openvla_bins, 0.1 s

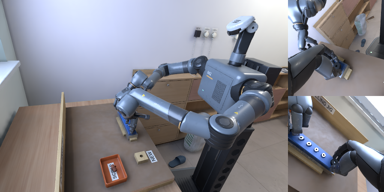R -134 79 980, -12 88 45, -89 11 -44, 24, tips 17 26 123, 25 66 125, 6 65 124, -13 40 66. L -60 169 832, -10 88 46, -12 44 -89, 22, tips 17 -26 123, 25 -65 124, 6 -65 124, -13 -40 67. Base. Camera 637, 12 -88 -46

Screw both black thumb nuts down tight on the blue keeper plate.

128 128 128 127 137 133 16 129 133 126 128 126 127 128 126 127 128 128 128 128 128 128 127 137 133 13 129 125 127 127 130 127 128 130 127 128 128 128 128 128 128
